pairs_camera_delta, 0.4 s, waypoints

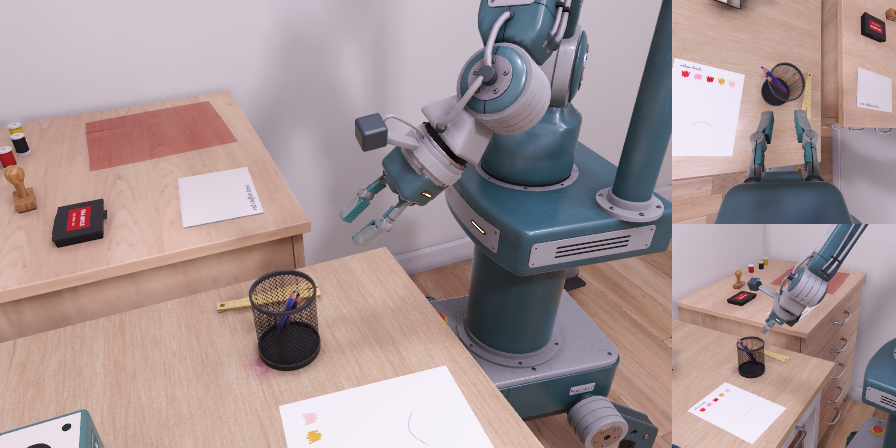R 24 0 577, -67 62 41, -40 -76 52, 23. Camera 506, -4 -84 -53

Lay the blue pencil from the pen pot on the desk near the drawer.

position x=-7 y=+40 z=-9 rotation rx=+3.3 ry=-19.9 rz=+12.7
